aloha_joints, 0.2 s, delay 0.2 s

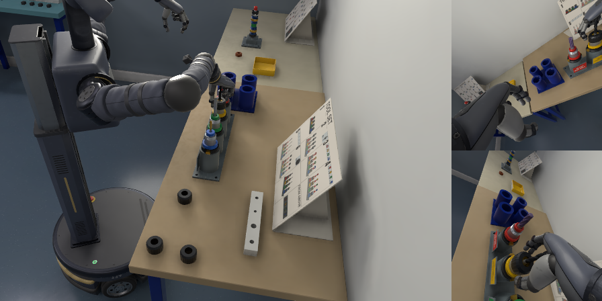R joints 124 43 -118 119 82 -49 50, 502 -101 176, 0 -1 -100, 86 51 0, 57, tips 15 11 124, 23 83 125, 6 83 126, -10 40 66, -21 39 60. L joints -31 102 67 123 100 -80 31, 419 299 303, 0 0 -100, -96 26 0, 46, tips 15 -16 124, 24 -77 125, 6 -78 125, -10 -40 66, -21 -39 59. Torso joints 602. Base. Camera 107 -1230 937, 28 71 -65, 95 -31 6
[-0.549, 1.785, 1.170, 2.149, 1.746, -1.403, 0.547, 0.48, 0.015, -0.016, 0.124, 0.024, -0.077, 0.125, 0.006, -0.078, 0.125, -0.010, -0.040, 0.066, -0.021, -0.039, 0.059, 2.172, 0.749, -2.055, 2.070, 1.437, -0.857, 0.867, 0.59, 0.015, 0.011, 0.124, 0.023, 0.083, 0.125, 0.006, 0.083, 0.126, -0.010, 0.040, 0.066, -0.021, 0.039, 0.060, 0.602, 0.000, 0.000, 0.000]

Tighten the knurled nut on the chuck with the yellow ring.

[-0.549, 1.787, 1.171, 2.147, 1.747, -1.404, 0.546, 0.49, 0.015, -0.016, 0.124, 0.024, -0.077, 0.125, 0.006, -0.078, 0.125, -0.010, -0.040, 0.066, -0.021, -0.039, 0.059, 1.884, 0.832, -1.752, 1.877, 1.877, -0.923, -0.160, 0.59, 0.015, 0.011, 0.124, 0.023, 0.083, 0.125, 0.006, 0.082, 0.126, -0.010, 0.040, 0.066, -0.022, 0.039, 0.059, 0.601, 0.000, 0.000, 0.000]
